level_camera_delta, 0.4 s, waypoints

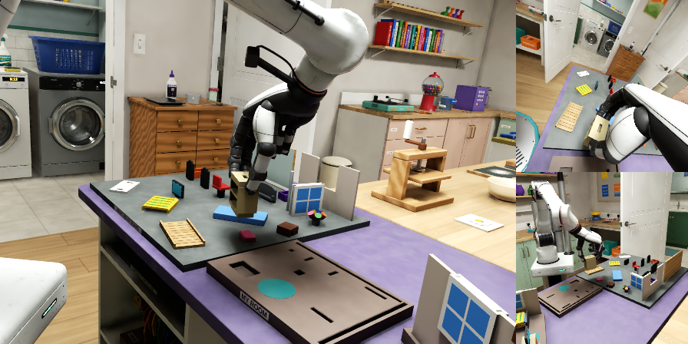R 0 221 778, -20 98 -3, -31 -4 95, 52, tips 22 29 176, 33 102 178, 9 102 178, -14 60 79, -31 60 72. Base. Camera 378, 2 26 96, 100 -10 0

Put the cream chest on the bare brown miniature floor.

R509512421498467502485t501519496i499490498m500490497r500500500l501500500 B500500500
